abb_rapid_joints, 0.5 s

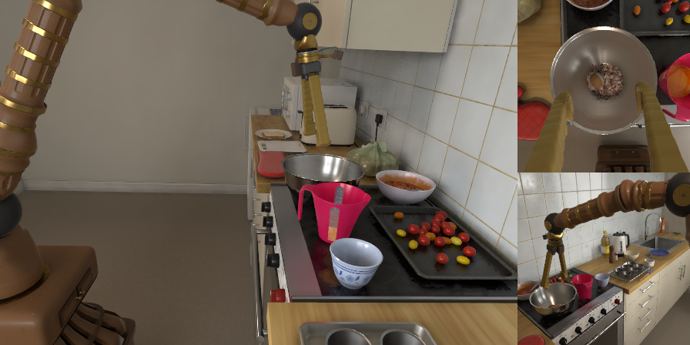R joints -10 22 86 -1 60 4, 914 159 1131, 21 2 -98, 12 -99 0, 110. Camera 691 -839 1390, 5 93 -36, 100 -4 4
MoveAbsJ [-10.4,21.8,86.3,-1.1,59.9,4.0], vmax, fine, tool0;
g_MoveTo 109.8;

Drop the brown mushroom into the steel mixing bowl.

MoveAbsJ [-10.4,21.8,86.0,-1.1,60.3,4.0], vmax, fine, tool0;
